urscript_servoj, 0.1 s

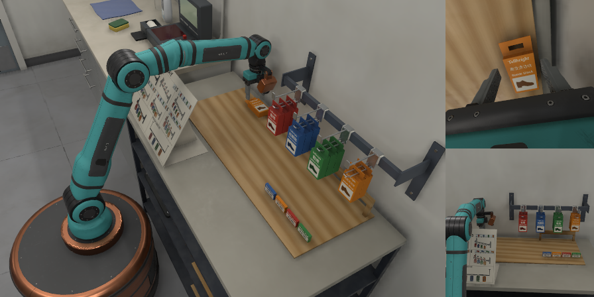R joints 12 22 78 -4 80 94, 858 -185 72, -2 -7 -100, 96 -26 0, 69. Base. Camera -208 -1056 1031, 51 51 -69, 72 -69 3
servoj([0.2095, 0.3913, 1.3568, -0.0708, 1.3956, 1.6403])
rq_move(95)
set_base([0.000, 0.000, 0.0000])

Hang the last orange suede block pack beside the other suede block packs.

servoj([0.2112, 0.3903, 1.3941, -0.0716, 1.3513, 1.6330])
set_base([0.000, 0.000, -0.0002])
